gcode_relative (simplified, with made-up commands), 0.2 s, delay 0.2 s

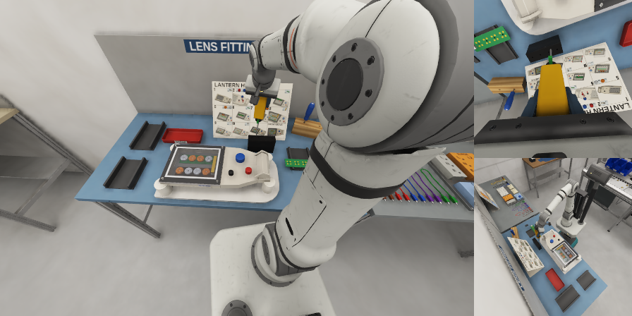R 549 -37 288, 41 -17 -90, 41 91 2, 42. Base. Head -8 51. Camera -1 139 641, 62 -9 -78, -14 -99 0

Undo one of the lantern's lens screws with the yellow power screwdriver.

G91 G1 X-7.2 Y52.0 Z-1.3 A-0.2 B0.2 C5.7 S32.0
